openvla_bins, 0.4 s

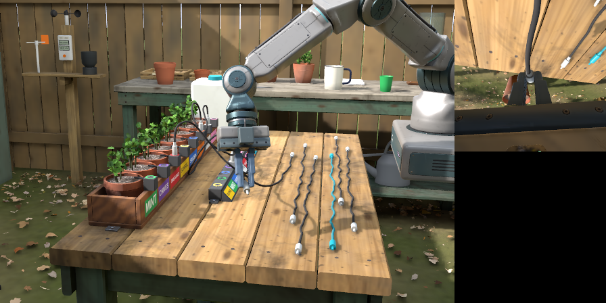R 41 67 1180, 6 98 -18, 99 -3 15, 12. Base. Camera 487, 1 -97 -25

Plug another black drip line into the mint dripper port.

106 91 126 167 86 128 0 128 128 128
